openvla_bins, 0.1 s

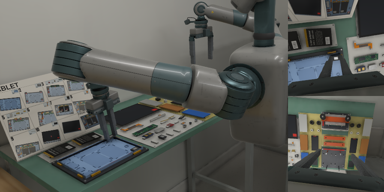R 307 -195 1733, 8 95 29, 76 -25 60, 128. L -134 153 1309, 17 91 38, 69 -38 62, 29. Base. Camera 548, -8 -95 -29

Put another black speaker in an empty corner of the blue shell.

128 128 128 128 128 128 255 128 131 128 128 128 128 36 128 128 128
